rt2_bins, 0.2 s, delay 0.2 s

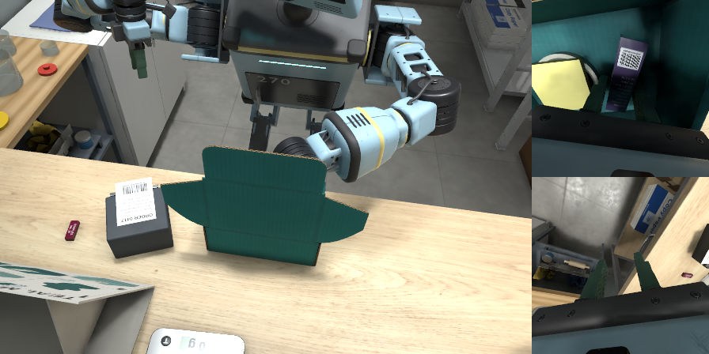R 296 -355 181, 14 -1 -99, 79 61 11, 40. L 587 46 26, 1 -1 -100, 35 94 -1, 38. Base. Camera 1080 55 765, -65 -8 -76, -15 99 3

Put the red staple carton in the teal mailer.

0 139 125 124 126 125 137 147 128 128 141 128 128 128 151 128 128 128
